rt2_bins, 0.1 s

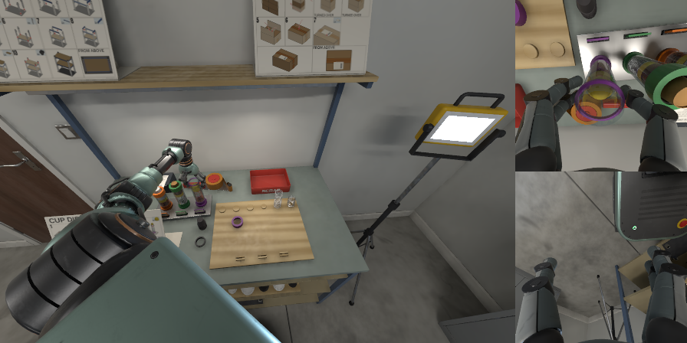R 74 -278 625, 14 -4 -99, 5 100 -4, 126, tips 0 -75 146, 12 74 147, -12 74 147. L 419 655 1026, 0 0 -100, -56 83 0, 53, tips 0 36 145, 12 -34 147, -12 -34 147. Base. Head 35 43. Camera 119 49 1682, 60 42 -69, 57 -82 0

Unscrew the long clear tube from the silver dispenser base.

0 128 128 128 128 128 128 0 128 128 128 128 128 128 128 128 128 128 128 128 128 128 86 147 128 128 128 128 128 128 128 128 128 128 128 128 128 128
